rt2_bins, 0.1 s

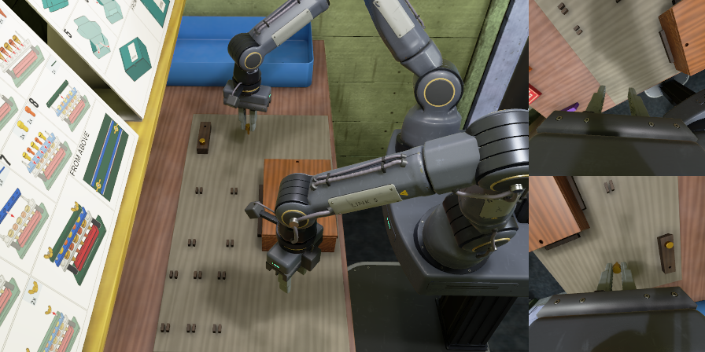R 520 -197 127, 0 0 -100, 97 -25 0, 14. L 412 292 179, 0 0 -100, -60 -80 0, 41. Base. Camera 454 840 1050, 2 -68 -73, -100 -2 0

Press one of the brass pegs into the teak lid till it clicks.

0 111 140 130 128 128 128 255 128 128 128 128 128 128 160 128 128 128
